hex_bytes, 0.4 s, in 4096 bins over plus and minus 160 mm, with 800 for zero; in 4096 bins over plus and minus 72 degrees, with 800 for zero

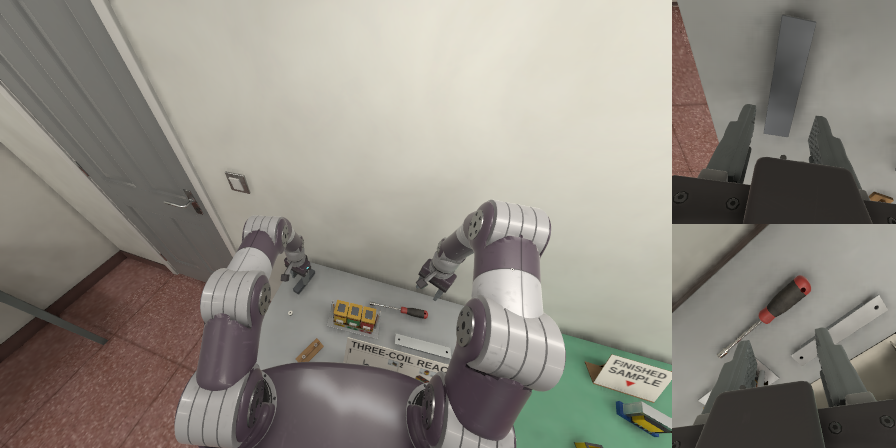R 321 719 383, 0 100 0, 71 0 -70, 55. L -150 834 502, 0 100 -1, 85 0 -53, 50. Base. Camera 905, 0 71 70, 100 0 0

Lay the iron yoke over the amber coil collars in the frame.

8077FB8048008008006978BF7F4A0F8058077FE771800800800
